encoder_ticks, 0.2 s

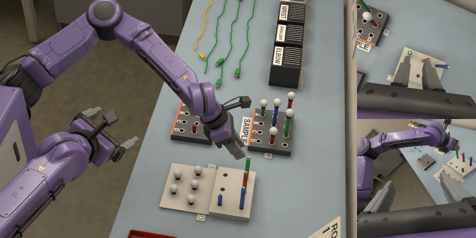R joints 144 44 69 127 133 24 9, 370 68 411, 20 87 -44, 85 -38 -37, 94. L joints 122 48 47 96 -80 -61 -105, 638 296 159, 50 8 -86, 15 -99 0, 28. Torso joints 725. Camera 656 -788 1264, -12 72 -68, 99 16 0
3684,2553,2835,3497,3561,2320,2150,94,3440,2592,2583,3135,1132,1353,850,28,725

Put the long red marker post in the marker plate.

3685,2552,2837,3495,3562,2322,2150,94,3391,2521,2604,3070,1138,1387,838,28,724
